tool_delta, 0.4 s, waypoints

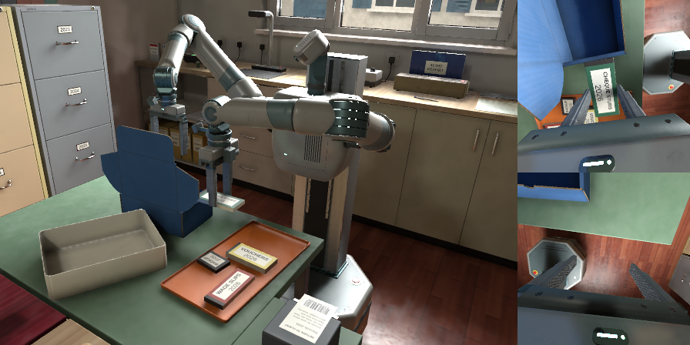R -316 531 1428, 0 100 0, -84 0 54, 128. L -97 544 1058, 1 100 0, 50 0 86, 61. Base. Camera 1401, 1 40 92, 100 -3 0

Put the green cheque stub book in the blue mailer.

R500500500 L673491498501501496493 B500500500
